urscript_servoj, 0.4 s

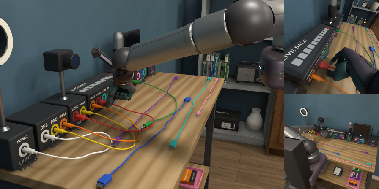R joints -67 90 -69 81 41 45 113, 626 132 843, 46 0 -89, -1 -100 0, 10, tips 15 29 124, 15 63 126, 6 44 74, -10 40 66, -21 39 59. Torso joints 728. Base. Camera 184 998 1196, 33 -89 -32, -94 -35 0
servoj([-1.1614, 1.5663, -1.2052, 1.4111, 0.7093, 0.7780, 1.9645])
rq_move(229)
set_thumb([0.015, 0.029, 0.124])
set_index([0.015, 0.063, 0.126])
set_middle([0.006, 0.044, 0.074])
set_ring([-0.010, 0.040, 0.066])
set_little([-0.021, 0.039, 0.059])
set_torso([0.728])
set_base([0.000, 0.000, 0.0000])

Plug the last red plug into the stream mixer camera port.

servoj([-1.1575, 1.5650, -1.2014, 1.4086, 0.7122, 0.7833, 1.9678])
rq_move(255)
set_thumb([0.015, 0.035, 0.124])
set_index([0.016, 0.054, 0.126])
